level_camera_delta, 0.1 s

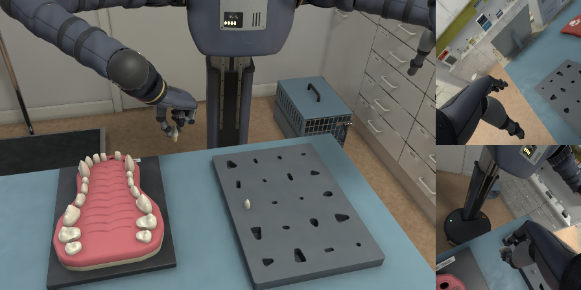R -87 544 729, 1 100 0, 73 -1 69, 3, tips 15 33 124, 16 58 126, 7 45 65, -10 42 58, -22 41 53. L 382 358 621, 0 100 0, -8 0 100, 96, tips 15 12 123, 21 -106 124, 4 -106 125, -13 -107 122, -28 -104 102. Base. Camera 682, 1 63 78, 100 -2 0

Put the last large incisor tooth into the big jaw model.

R443502491500488501497t501508498i501492498m500500500r500500500l500500500 L501500500 B500500500
